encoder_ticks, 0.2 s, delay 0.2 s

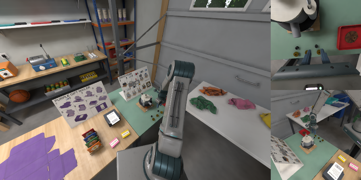R joints 27 44 4 107 -6 29 -47, 511 -200 91, 0 0 -100, 47 -88 0, 32. Torso joints 604. Base. Camera 5 135 822, 72 -13 -68, -18 -98 0
2360,2549,2099,3266,1979,2381,1512,32,604,0,0,2048

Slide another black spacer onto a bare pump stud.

2364,2607,2091,3262,1970,2326,1510,32,604,0,0,2048
